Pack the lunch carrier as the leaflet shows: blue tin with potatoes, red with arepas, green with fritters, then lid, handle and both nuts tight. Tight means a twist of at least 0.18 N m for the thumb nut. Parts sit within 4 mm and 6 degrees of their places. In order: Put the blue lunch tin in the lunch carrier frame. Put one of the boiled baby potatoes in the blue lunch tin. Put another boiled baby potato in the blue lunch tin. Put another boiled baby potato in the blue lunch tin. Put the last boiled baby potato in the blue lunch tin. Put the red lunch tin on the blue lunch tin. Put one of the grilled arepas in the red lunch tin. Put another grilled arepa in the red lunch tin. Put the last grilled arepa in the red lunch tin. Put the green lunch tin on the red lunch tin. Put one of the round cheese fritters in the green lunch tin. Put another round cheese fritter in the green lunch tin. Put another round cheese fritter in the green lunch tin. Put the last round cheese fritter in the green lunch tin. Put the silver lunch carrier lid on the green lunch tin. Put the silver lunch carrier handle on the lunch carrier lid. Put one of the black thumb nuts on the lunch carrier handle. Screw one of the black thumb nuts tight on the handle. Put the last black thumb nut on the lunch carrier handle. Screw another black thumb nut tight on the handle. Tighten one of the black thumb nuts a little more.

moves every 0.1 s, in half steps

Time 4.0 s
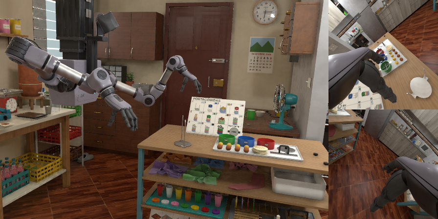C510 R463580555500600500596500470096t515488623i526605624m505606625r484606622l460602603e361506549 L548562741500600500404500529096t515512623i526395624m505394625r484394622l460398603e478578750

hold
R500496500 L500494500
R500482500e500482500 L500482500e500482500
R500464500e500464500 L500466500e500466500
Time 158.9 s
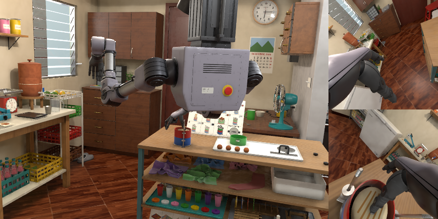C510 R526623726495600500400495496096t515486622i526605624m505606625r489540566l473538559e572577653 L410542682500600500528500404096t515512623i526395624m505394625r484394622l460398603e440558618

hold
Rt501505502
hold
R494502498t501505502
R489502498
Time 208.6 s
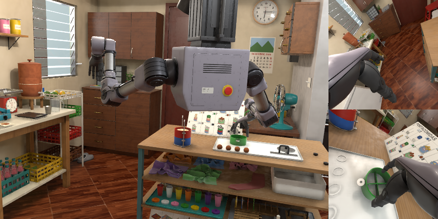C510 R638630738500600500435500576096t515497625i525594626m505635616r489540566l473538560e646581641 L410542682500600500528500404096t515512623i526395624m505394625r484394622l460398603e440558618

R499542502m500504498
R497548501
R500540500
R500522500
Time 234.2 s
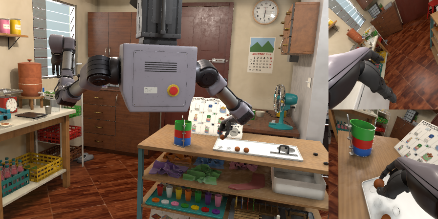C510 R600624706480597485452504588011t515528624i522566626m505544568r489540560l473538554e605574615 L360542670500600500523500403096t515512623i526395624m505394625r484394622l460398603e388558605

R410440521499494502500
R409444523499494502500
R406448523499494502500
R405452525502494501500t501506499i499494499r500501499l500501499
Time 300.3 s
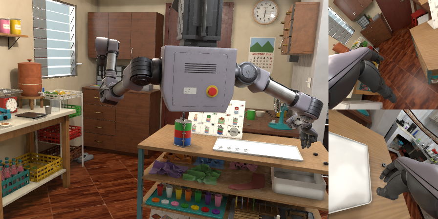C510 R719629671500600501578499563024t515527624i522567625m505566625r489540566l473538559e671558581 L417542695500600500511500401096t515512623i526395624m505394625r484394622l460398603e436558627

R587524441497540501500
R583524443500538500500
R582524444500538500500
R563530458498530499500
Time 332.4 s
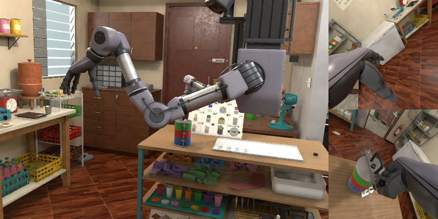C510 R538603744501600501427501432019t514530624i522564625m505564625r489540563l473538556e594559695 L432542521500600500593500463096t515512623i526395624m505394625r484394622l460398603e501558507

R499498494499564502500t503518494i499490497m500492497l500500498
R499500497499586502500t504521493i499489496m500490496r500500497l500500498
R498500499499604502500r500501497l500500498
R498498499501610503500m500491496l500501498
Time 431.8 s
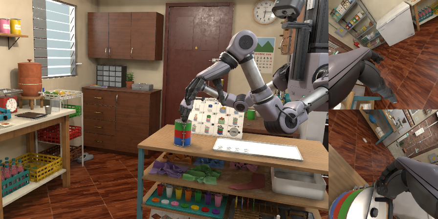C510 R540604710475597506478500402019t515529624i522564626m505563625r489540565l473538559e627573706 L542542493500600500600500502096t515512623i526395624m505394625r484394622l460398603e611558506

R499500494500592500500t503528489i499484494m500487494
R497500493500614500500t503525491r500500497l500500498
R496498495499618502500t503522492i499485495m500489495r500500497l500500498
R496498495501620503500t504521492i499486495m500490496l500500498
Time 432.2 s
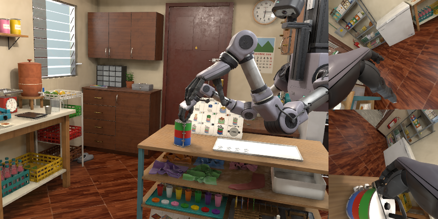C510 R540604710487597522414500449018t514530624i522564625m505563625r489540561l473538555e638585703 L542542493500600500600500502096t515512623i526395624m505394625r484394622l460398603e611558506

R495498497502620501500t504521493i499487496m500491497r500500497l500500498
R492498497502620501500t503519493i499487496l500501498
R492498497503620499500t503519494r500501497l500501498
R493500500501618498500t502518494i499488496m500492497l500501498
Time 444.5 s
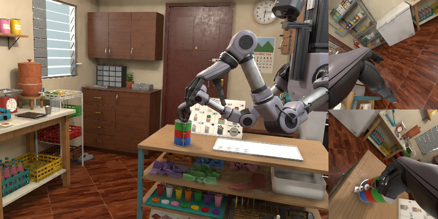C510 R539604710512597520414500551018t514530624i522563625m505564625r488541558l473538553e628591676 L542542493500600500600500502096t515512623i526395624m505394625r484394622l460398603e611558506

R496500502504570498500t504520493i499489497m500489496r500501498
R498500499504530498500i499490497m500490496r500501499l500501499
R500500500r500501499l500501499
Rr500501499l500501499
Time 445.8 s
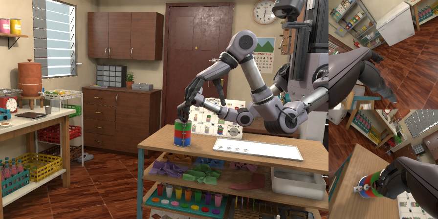C510 R539604710517597519426500568018t515530624i522563625m505564625r488543556l472540551e622588670 L542542493500600500600500502096t515512623i526395624m505394625r484394622l460398603e611558506

R501500498500490500500t500499500m500501500
R504500498498450499500
R507500497498408499500t500499500i500501500m500501499
R508500498500384500500t500498500i500502500m500502500
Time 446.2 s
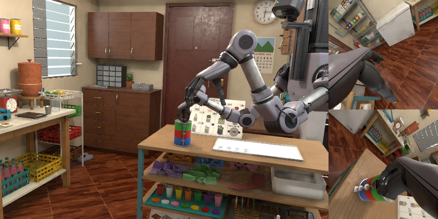C510 R539604710511597524408501539022t515528624i522565626m505566625r488543556l472540551e628591676 L542542493500600500600500502096t515512623i526395624m505394625r484394622l460398603e611558506

R508500498499382502500t500496500i500505500m500505500r500499502l500499501
R507498500499380502500i500505499m500505500r500499505l500499504
R507498505499376502500i500503500m500503500r500497506l500499504
R504498505497378501500m500501500r500498506l500499505
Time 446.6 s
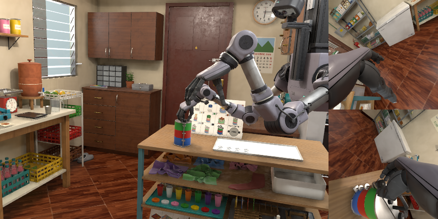C510 R540604710489596525411501455031t515524624i523571625m505571625r488541560l473539554e639588699 L542542493500600500600500502096t515512623i526395624m505394625r484394622l460398603e611558506

R504496505496382499500i500499500m500499500r500499505l500499504
R503496507496380499500l500499504
R502498508497386501500r500500502
R499498504496426502500
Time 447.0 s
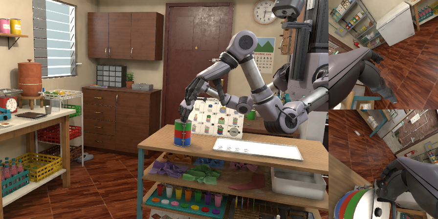C510 R540604711475597508474501404031t514524624i523570625m505570625r489540565l473537559e629575706 L542542493500600500600500502096t515512623i526395624m505394625r484394622l460398603e611558506

R501498498497470501500
R503500499498494499500
hold
Rt501501500i500499500m500499500
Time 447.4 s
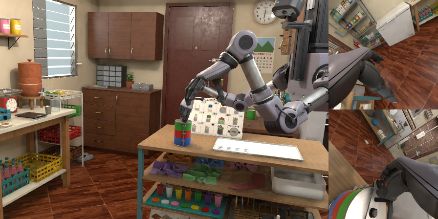C510 R540604710474597503486500401031t514524624i523570625m505570625r489540566l473537559e626572706 L542542493500600500600500502096t515512623i526395624m505394625r484394622l460398603e611558506

Rt501504500i500496500m500495500
Rt500504500
Rt500504500i500496500m500495500
Rt500503500i500496500m500495500
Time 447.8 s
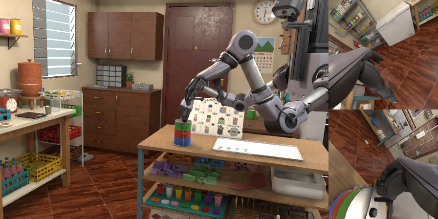C510 R540604710474597503486500401022t515528624i522565625m505565625r489540566l473537559e626572706 L542542493500600500600500502096t515512623i526395624m505394625r484394622l460398603e611558506

Rt500499500i500496500m500499500
Rt500504499i500498500m500497499
Rt501518495i499493498m500492496r500501498l500500498
Rt502524492i499490496m500489495r500500497
Rt502521493r500500497l500500497
R500500500500506500500i499490497m500488496r500500497
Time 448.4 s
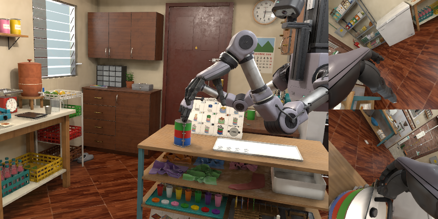C510 R540604710474597503486500401018t515530624i522563625m505564625r489540563l473537557e626572706 L542542493500600500600500502096t515512623i526395624m505394625r484394622l460398603e611558506

R498500499500542500500r500500497l500500498
R498500496500574500500m500489496r500500497l500500498
R501500496500558500500
R499500497499526502500t505522493i499489497m500488495r500501497l500501498
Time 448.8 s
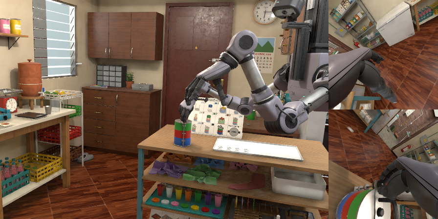C510 R540604710478597512452500412018t512530624i522563625m505563625r489540559l473537555e634578707 L542542493500600500600500502096t515512623i526395624m505394625r484394622l460398603e611558506

Rt506524492l500501498
Ri499489496r500501498l500501498
Rt506523492r500501499l500501498
Rt506522493i499490497m500489495r500501499
Rr500501499l500501499
Rr500501499l500501499
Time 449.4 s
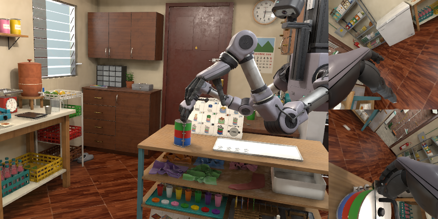C510 R540604710477597512450499413018t513530624i522563625m505563625r488542556l472540551e635579708 L542542493500600500600500502096t515512623i526395624m505394625r484394622l460398603e611558506

Rt506521493
hold
hold
R498502499501538498500i499491497m500490496
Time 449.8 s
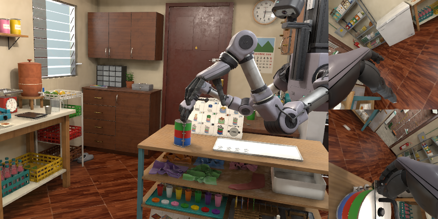C510 R540604710478597513448500414018t514530624i522563625m505563625r488543556l472540551e635579708 L542542493500600500600500502096t515512623i526395624m505394625r484394622l460398603e611558506

R497500498501568498500
R499500497500554500500
R500500500499522502500
hold
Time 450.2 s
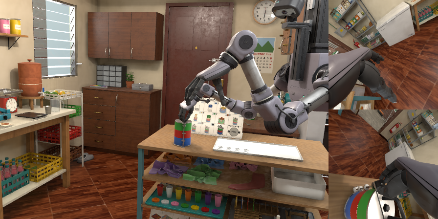C510 R540604710483597519425499434018t514530624i522563625m505563625r488543556l472540551e639584705 L542542493500600500600500502096t515512623i526395624m505394625r484394622l460398603e611558506

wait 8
R502502501
hold
hold
R500502500501544498500t506521493i499489497
R498502499501580498500
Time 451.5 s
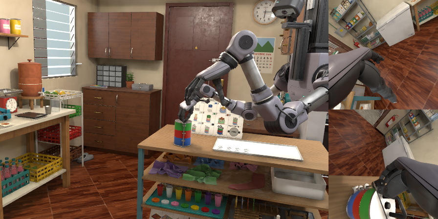C510 R540604710487597522414500449018t514531624i522564625m505563625r488543556l472540551e639585703 L542542493500600500600500502096t515512623i526395624m505394625r484394622l460398603e611558506

R498500496500564500500
R499500497502528501500
hold
Rt510520494i499490497
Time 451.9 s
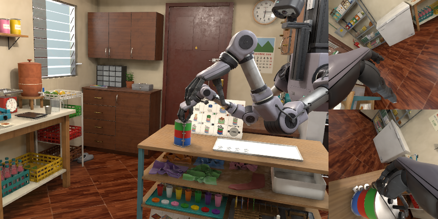C510 R540604710491597524406500467018t512530624i522563625m505563625r488543556l472540551e638589696 L542542493500600500600500502096t515512623i526395624m505394625r484394622l460398603e611558506

Rt510519494m500490496
Rt511519494i499491497
Rm500491496
hold
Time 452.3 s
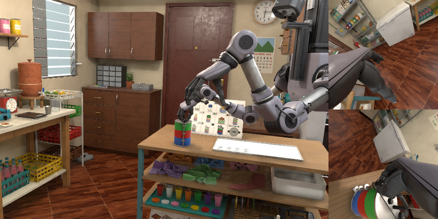C510 R540604710491597524406500467017t519531624i522563625m505563625r488543556l472540551e638589696 L542542493500600500600500502096t515512623i526395624m505394625r484394622l460398603e611558506

Rt503518494i499491497m500490496
Rt501519494i499490497m500489496
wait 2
Rt500510497i500495498m500494497
Rt500499500i500499500m500499500
Ri500501500m500501500
Rt500499500
Ri500501500m500501500
Rt500499500
Rt500495500i500504500m500505500
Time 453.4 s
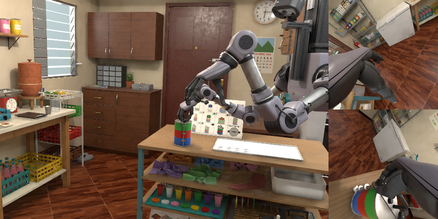C510 R540604710492597525405500468022t519529624i522566625m505566626r488543556l472540551e638589696 L542542493500600500600500502096t515512623i526395624m505394625r484394622l460398603e611558506

Rt498494500i501505500m500506499r500498505l500499504
Rt497496500m500504499r500497506l501497505
Rm500501500r500498508l501498506
R501500503493480495500t498500500m500499500l500499505
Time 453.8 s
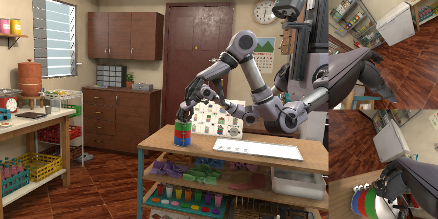C510 R540604710492597524406500466031t516524624i523570625m505571625r489540563l473537557e638589696 L542542493500600500600500502096t515512623i526395624m505394625r484394622l460398603e611558506

R501498506482442488500r500500504
R499496509475418483500t499500500l500500502
R496496509475414480500
R497500505478422480500
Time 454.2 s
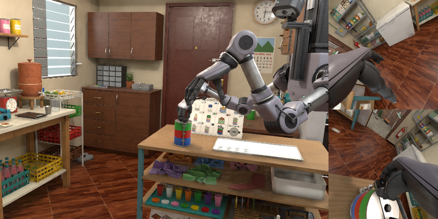C510 R540604711497600505437502422031t515524624i523570625m505570625r489540566l473537559e630578705 L542542493500600500600500502096t515512623i526395624m505394625r484394622l460398603e611558506

R497498501485448487500
hold
R503500499498496499500
hold
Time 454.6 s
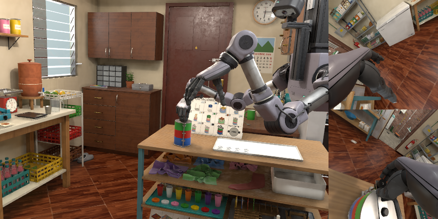C510 R540604710500600500451500413031t515524624i523570625m505570625r489540566l473537559e622570703 L542542493500600500600500502096t515512623i526395624m505394625r484394622l460398603e611558506

hold
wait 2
Rt500503500i500497500m500497500
Rt500504500i500495500m500495500
Rt500504500
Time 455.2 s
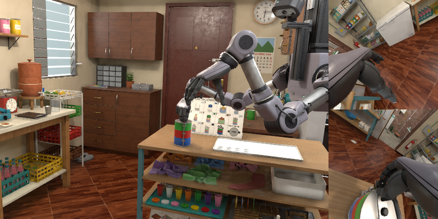C510 R540604711500600500451500413024t515527624i522567625m505566625r489540566l473537559e622570703 L542542493500600500600500502096t515512623i526395624m505394625r484394622l460398603e611558506

Rt500504500i500495500m500495500
Rt500504500i500495500m500501500
Rt500504500i500498500m500501500
Rt501509498i500495499m500494498r500500499
Rt502518494i499490497m500489496r500500497l500500498
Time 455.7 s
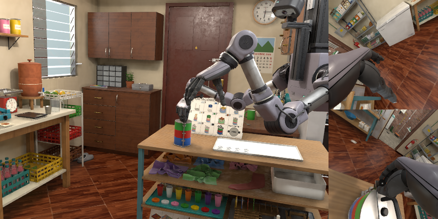C510 R540604710500600500451500413019t515531624i522564626m505565625r489540565l473537559e622570703 L542542493500600500600500502096t515512623i526395624m505394625r484394622l460398603e611558506

R500502500500520500500t501516495m500490497
R500502500501560498500t501516494r500500497l500500497
R500500500500572500500i499491497m500491497r500500497
R499500502499544502500t504518494i499491497m500489496l500500498
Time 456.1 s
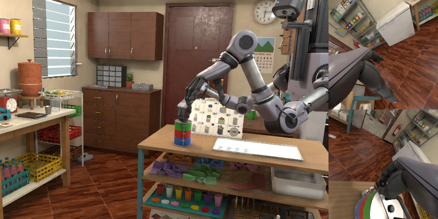C510 R540604710500600500424500435018t512531624i522562625m505565626r489540561l473537556e630577705 L542542493500600500600500502096t515512623i526395624m505394625r484394622l460398603e611558506

Rt506520493i499491497m500488495r500500497l500500498
R498498503500504500500t507521493l500500498
Rr500501497l500501498
Rl500501498
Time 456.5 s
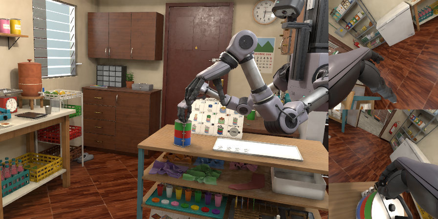C510 R540604710500600499422500437017t513531624i522562625m505565625r488541558l473538553e631578706 L542542493500600500600500502096t515512623i526395624m505394625r484394622l460398603e611558506

Rr500501498l500501498
hold
hold
Rt507521493r500502499l500501499
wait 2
Rt504512497i500495499m500494498
Rt500501500i500499500m500499500r500499500
Rt500499500i500501500m500501500
hold
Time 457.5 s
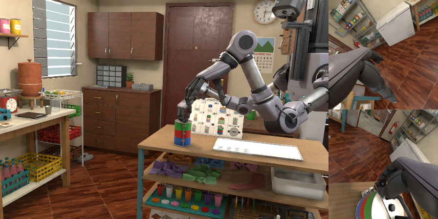C510 R540604710500600499422500438021t513529624i522564625m505566626r488542556l472540551e631578706 L542542493500600500600500502096t515512623i526395624m505394625r484394622l460398603e611558506

Rt500500499i500501500m500501500
Rt500499500
Rt500496500i500504500m500504500
Rt501495500i501506499r500499505l500499504
Ri501506499r500498507l501498505
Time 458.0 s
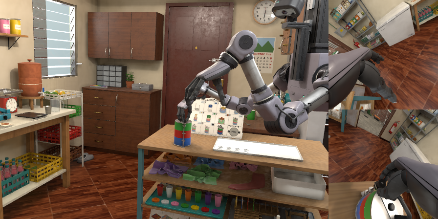C510 R540604710500600499422500438030t514525624i522569625m505570626r488541558l473539553e631577706 L542542493500600500600500502096t515512623i526395624m505394625r484394622l460398603e611558506

Ri500503500m500500499r500498508l501498506
R500490500t501500501i500500501m500499500r500499505l500499504
R501468503r500500503l500500503
R498440513502502501500i500499500
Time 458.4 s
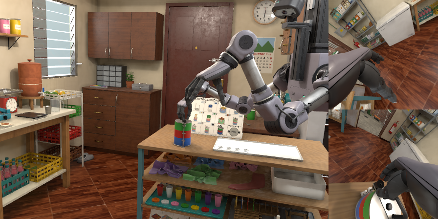C510 R540599711500600500422500438031t515524625i523570626m505570626r489540565l473537559e631577706 L542542493500600500600500502096t515512623i526395624m505394625r484394622l460398603e611558506

R498418528r500500501
R497412539500504500500
R498410549498506499500
R497426564498508499500
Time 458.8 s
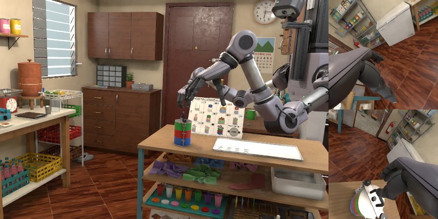C510 R539581720500600499419499441030t515524625i523570625m505570626r489540566l473537559e627568711 L542542493500600500600500502096t515512623i526395624m505394625r484394622l460398603e611558506

R496454580500508500500
R496492587501510498500
R496536580501508498500
R496568565500508500500
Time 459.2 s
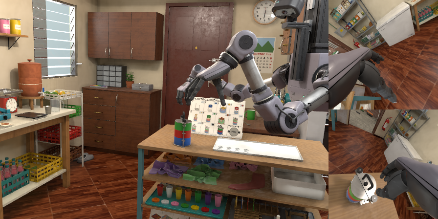C510 R539583737501600499416500446030t515524625i523570625m505570626r489540566l473537559e624559715 L542542493500600500600500502096t515512623i526395624m505394625r484394622l460398603e611558506

R497580551502506501500
R498576538502504501500
R498560521
R499540509
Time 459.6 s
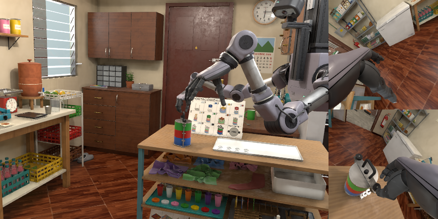C510 R538596743500600499415500448030t515524625i523570625m505570626r489540566l473537559e623559714 L542542493500600500600500502096t515512623i526395624m505394625r484394622l460398603e611558506

R501518503
hold
hold
hold
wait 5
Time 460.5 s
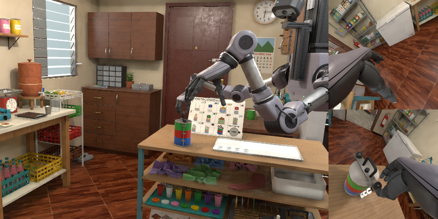C510 R539598744500600500415500448030t515524625i523570625m505570626r489540566l473537559e623559714 L542542493500600500600500502096t515512623i526395624m505394625r484394622l460398603e611558506

R498514499
R498528499500502500500
R498534499
R498526499
